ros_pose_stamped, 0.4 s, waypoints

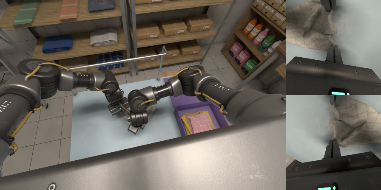R 339 -19 52, 12 9 -99, 78 -63 4, 2. L 429 43 52, -12 -7 -99, -29 96 -3, 2. Base. Head -12 60. Camera 116 -14 795, 49 -10 -87, -21 -98 0
right_pose: {position: {x: 0.3393, y: -0.0185, z: 0.0523}, orientation: {x: -0.900, y: -0.430, z: -0.071, w: 0.014}}
right_gripper: {position: 0.0023}
left_pose: {position: {x: 0.4291, y: 0.0435, z: 0.0518}, orientation: {x: 0.147, y: -0.987, z: 0.026, w: 0.066}}
left_gripper: {position: 0.0025}
base: {forward: 0.0000, left: 0.0000, turn_left: 0.000}
head: {pan: -0.209, tilt: 1.047}

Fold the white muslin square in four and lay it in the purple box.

right_pose: {position: {x: 0.3397, y: -0.0216, z: 0.0653}, orientation: {x: -0.881, y: -0.464, z: -0.083, w: 0.023}}
right_gripper: {position: 0.0040}
left_pose: {position: {x: 0.4315, y: 0.0492, z: 0.0652}, orientation: {x: 0.181, y: -0.980, z: 0.039, w: 0.080}}
left_gripper: {position: 0.0050}
head: {pan: -0.212, tilt: 1.046}
